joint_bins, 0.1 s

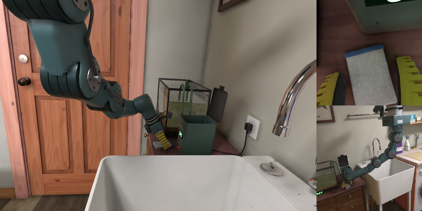R joints -73 21 30 24 -28 -64 73, 298 460 14, 47 8 -88, 17 -98 0, 74. Torso joints 561. Base. Camera 143 -360 426, 13 96 -26, 99 -12 7

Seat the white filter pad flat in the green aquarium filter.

128 128 128 128 128 128 128 146 128 128 128 128
